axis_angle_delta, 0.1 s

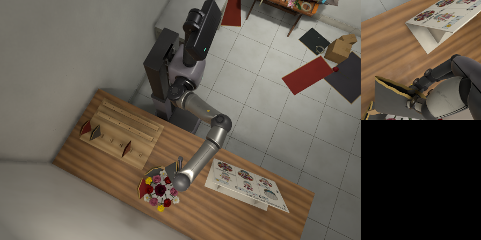R 236 -502 378, -57 -3 -82, 80 19 -57, 4, tips 9 26 104, 18 42 105, 7 44 105, -10 45 103. Base. Camera 231 -488 1427, -9 21 -97, 90 44 1

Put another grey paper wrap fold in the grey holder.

position: 5.3 -0.2 -0.5; rotation: 0.30 -0.16 0.94 12.8; gripper: 0.0; thumb: 0.6 4.2 -2.5; index: -0.3 -2.4 -1.6; middle: -0.3 -1.0 -0.6; ring: 0.1 -1.1 -0.6
base: 0.0 0.0 0.0
